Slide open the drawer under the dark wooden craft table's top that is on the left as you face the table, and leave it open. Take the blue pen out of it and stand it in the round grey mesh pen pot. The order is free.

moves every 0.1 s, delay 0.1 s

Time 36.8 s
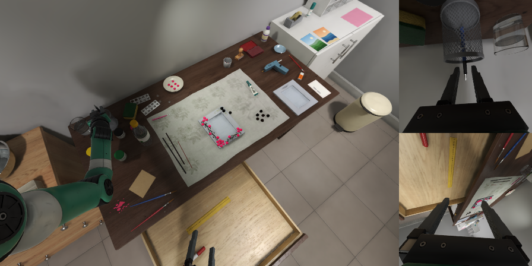C565 R505671229515570569435454561080e483617127 L376675364450545574417500444028e425626263

L511480484
L514473478
L518464472
L521459468
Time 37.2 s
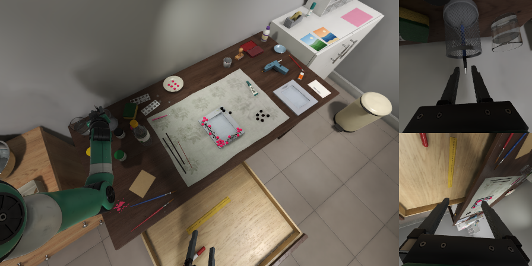C565 R505671229515570569435454561080e483617127 L379669359450546574417500444028e428628255

L521460469
L518466473
L512477482
L506487490
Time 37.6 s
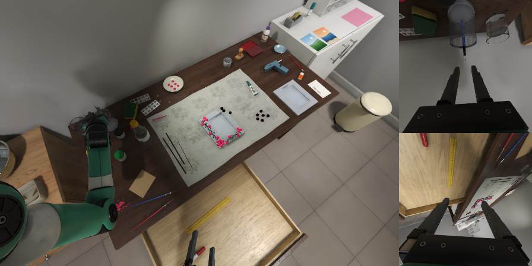C565 R505671229515570569435454561080e483617127 L385657350451546574417500444028e431629245

hold
hold
hold
hold
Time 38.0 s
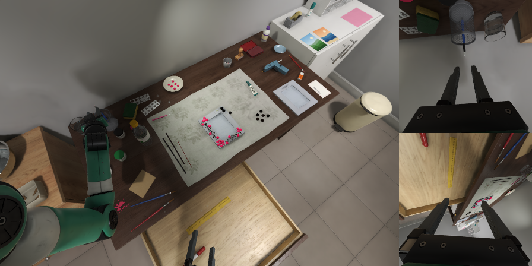C565 R505671229515570569435454561080e483617127 L386655348450546574417500444028e431629244

hold
hold
hold
hold
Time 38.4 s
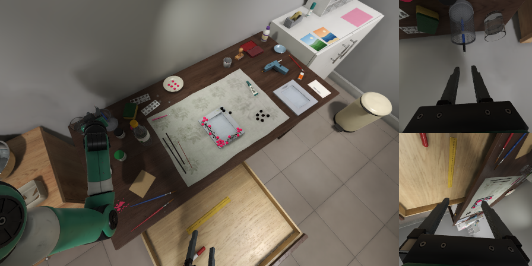C565 R505671229515570569435454561080e483617127 L386655348450545574417500444028e431629243

hold
hold
hold
hold
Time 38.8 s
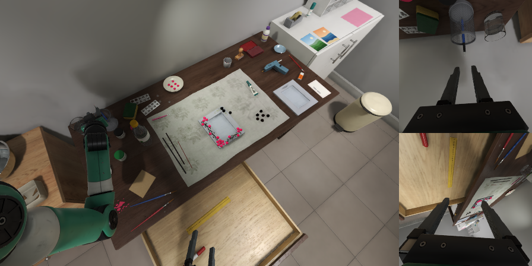C565 R505671229515570569435454561080e483617127 L386655348450545574417500444028e431629244

done
